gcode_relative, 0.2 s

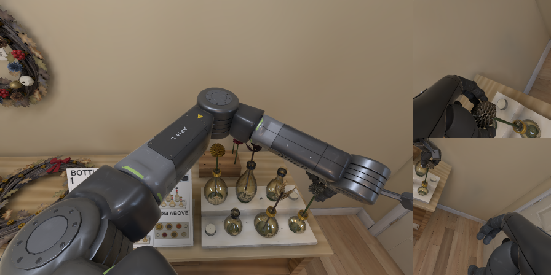R 347 -398 1265, 0 0 -100, 90 43 0, 43, tips 15 18 124, 24 76 126, 7 76 125, -10 40 66, -21 39 60. L 514 26 1059, 7 10 -99, -96 -25 -9, 39, tips 15 -20 124, 24 -74 125, 6 -74 126, -10 -40 65, -21 -39 59. Base. Head 43 37. Camera 55 57 1494, 58 55 -60, 68 -73 0

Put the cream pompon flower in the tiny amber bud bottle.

T1 G91 G1 X0.0 Y0.0 Z0.0 A0.0 B0.0 C0.0 S43.4
T2 G91 G1 X0.2 Y-0.3 Z-24.4 A0.0 B0.0 C0.0 S35.7
